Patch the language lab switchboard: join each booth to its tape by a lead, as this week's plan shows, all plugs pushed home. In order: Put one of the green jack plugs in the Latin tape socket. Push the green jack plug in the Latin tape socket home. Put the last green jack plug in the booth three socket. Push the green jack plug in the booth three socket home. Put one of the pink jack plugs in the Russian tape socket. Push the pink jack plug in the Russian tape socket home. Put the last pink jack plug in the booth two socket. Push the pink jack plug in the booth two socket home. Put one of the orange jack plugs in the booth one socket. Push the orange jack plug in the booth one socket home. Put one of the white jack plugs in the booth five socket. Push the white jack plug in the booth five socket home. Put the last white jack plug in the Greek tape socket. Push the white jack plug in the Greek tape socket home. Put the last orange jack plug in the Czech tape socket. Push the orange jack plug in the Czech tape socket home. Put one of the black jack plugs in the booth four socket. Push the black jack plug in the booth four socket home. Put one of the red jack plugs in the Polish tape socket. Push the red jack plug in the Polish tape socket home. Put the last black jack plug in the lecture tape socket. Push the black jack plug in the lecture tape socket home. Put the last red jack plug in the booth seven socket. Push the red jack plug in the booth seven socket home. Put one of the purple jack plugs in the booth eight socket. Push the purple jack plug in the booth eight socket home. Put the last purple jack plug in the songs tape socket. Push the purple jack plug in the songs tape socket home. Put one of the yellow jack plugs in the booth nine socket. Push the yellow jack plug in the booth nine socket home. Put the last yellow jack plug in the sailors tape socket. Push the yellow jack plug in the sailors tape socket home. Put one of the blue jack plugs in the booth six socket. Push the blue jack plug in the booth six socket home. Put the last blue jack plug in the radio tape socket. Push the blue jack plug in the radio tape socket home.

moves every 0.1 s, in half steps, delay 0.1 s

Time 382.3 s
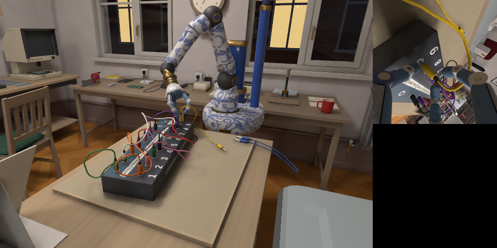C521 R498588512527568432525427437036t500467647i520511646m481512646e535486569

Rt500506499
hold
Rt500502500m499500500
hold
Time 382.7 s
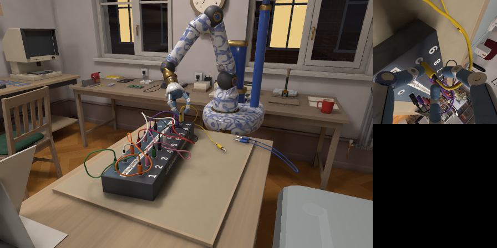C521 R498588512527568432525427437033t500473647i520511646m481512646e535486569

hold
hold
hold
Ri492496500m508495500
Ri490494500m510494500
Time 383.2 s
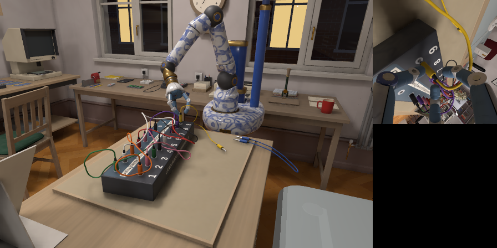C521 R498588512527568432525427437032t500473647i520511646m480512646e535486569

Ri489494499m511494499
Ri489494497m511493497
hold
Ri492496497m507496497
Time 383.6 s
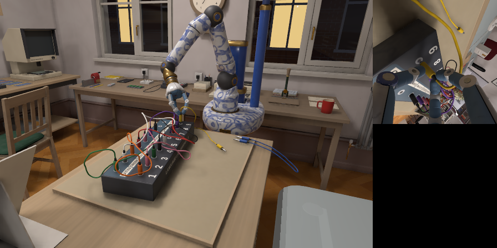C521 R498588512527568432525427437015t500473647i509504646m491505646e535486569

Ri488495496m510495496
Ri485494494m514494494
Ri483494492m516494492
Ri481493488m518494490
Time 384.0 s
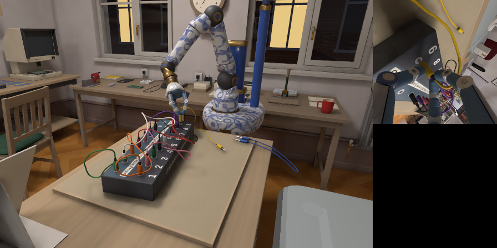C521 R498588512527568432525426437013t500473647i507503647m492503647e535486569

Ri480495488m520494487
Ri480496488m521495487
hold
R498508501
R498514501
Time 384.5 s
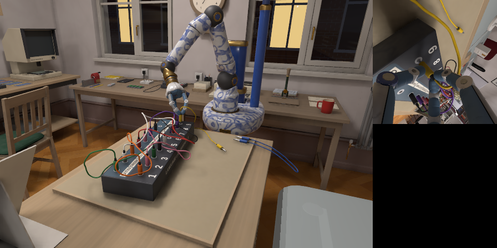C521 R498588512527568431525426437012t500473647i507503646m493503646e534486569

R498518501
R499522498
R499520503i499493496m501494498
R501522502503500501500i499493497m500495499
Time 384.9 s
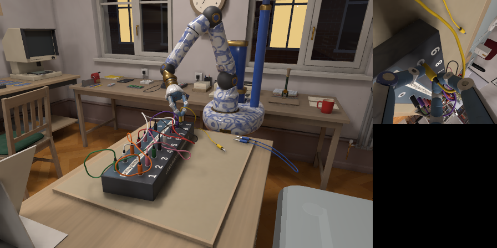C521 R497591512527567431525426437014t500473647i505509646m496508645e533487567

R502524499i499493498m501493499
R500522500i498487496m502487497
R499516503i497481494m503483495
Ri494479491m505480492
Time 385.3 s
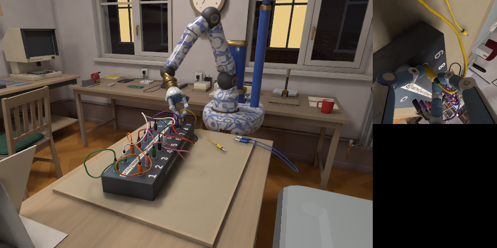C521 R497593511527568432525426437014t500473647i505509646m495508646e531488566

Ri491478489m507478491
Ri491478488m509478489
R499512506t500507500i505493498m495494498
R497502509i519507501m482508501
R498492511t500508499i521508501m480509501
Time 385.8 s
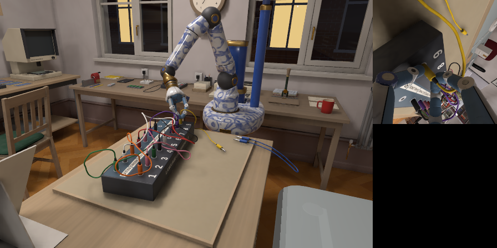C521 R498593511527568431525426437012t500473647i505506645m495505645e531488566

R499486506t500506499i519507501m482509501
R499490503t500500499i507504501m496503501
R497492507t500498500i500500501m503499501
R494488513i496499500
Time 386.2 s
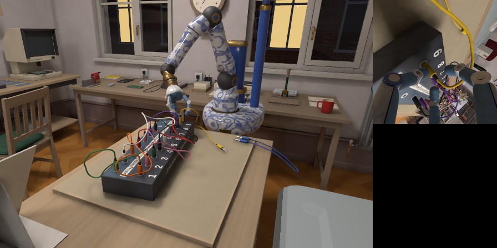C521 R497591513527568432525427436035t500480646i525513646m476513647e533487568

R491476526i495499500m504498500
R486464536i496499500
R483460540
R484462537
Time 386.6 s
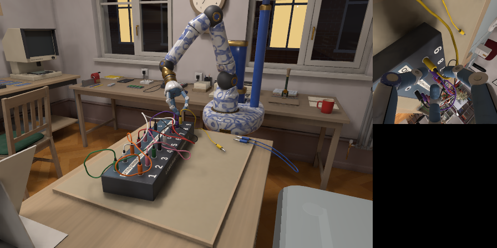C521 R495586518527568432525427436030t500478646i521512647m480511647e535486571

R491478523
R498492508
hold
hold
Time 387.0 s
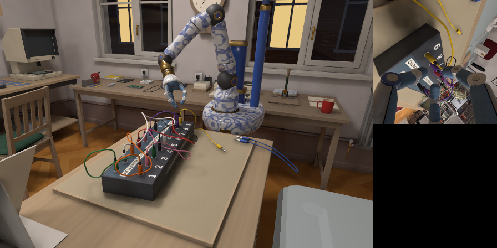C521 R493581523527568432525427436029t500478647i520511647m480511647e537485574

R504490495503508491500t500501499i498499499m503499499
R511476491508520480500t500505498i493496497m508496497
R517462486514534467500t500501499i498499499m503499499
R523452480519544456500t500505498i494496497m506496497
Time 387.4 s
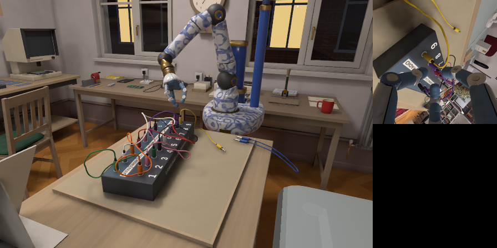C521 R495578522527569432511428431021t500481645i516509645m485509645e541483577

R528454477522550450500t500508497i490494495m510494495
R531462475522554447500t500509497i489494495m511494495
R534480472522554447500t500495502i505503503m494504503
R537496468522554447500t500492504
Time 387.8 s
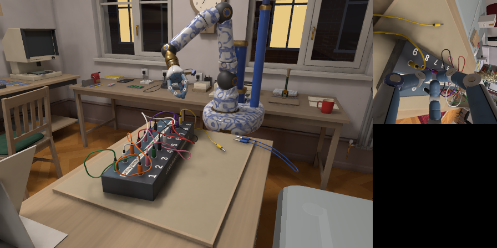C521 R500569517527570434465443426004t500488643i508505641m493504642e548482581

R538504467525556447500
R539508469525554447500
R539510469523556448500i502501501
R538510467523556448500
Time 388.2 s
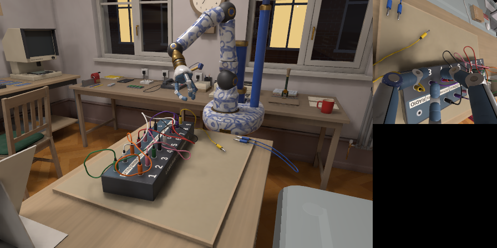C521 R508570511528571436421479442023t500480647i517510646m483510646e552481582

R539510469523556448500
R538508467523556448500
R539508469524556450500
R539510469524558450500
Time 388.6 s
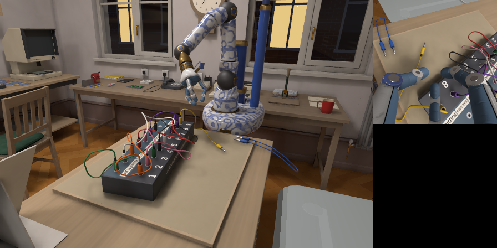C521 R517572503528572437404521480024t500480647i517510646m483510646e554481583

R538510467523558451500
R537510468523556451500
R536520471522552454500
R532536476519546461500
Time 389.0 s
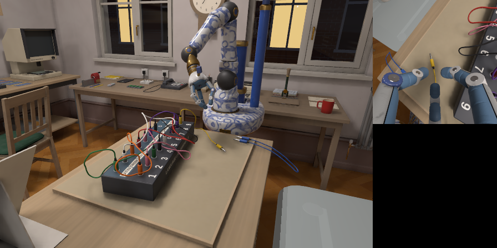C521 R525574496528573438420553526024t500480647i517510646m483510646e554481582

R526556481515538468500
R518572483512532475500
R516584487512526478500
R516586487511524481500
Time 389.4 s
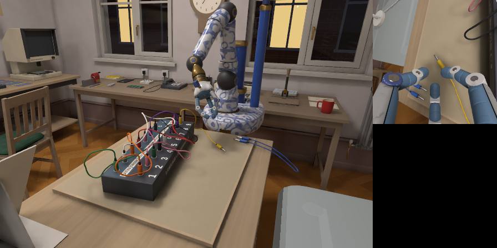C521 R531588491529574439450566556024t500480647i517510646m483510646e548483570

R512580489509520484500
R510570493507516488500
R505550497504510492500
R502530499502506496500
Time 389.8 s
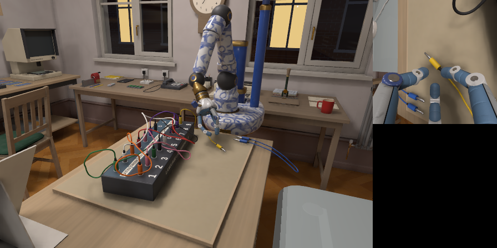C521 R534605489529575440466567566024t500480647i517510646m483510646e541488558

R500514500
hold
hold
hold
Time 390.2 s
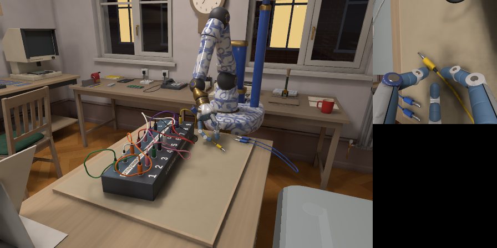C521 R534608489529575440468567567024t500480647i517510646m483510646e540489556

R507502488
R513504477
R516506473500502500500
R516506473
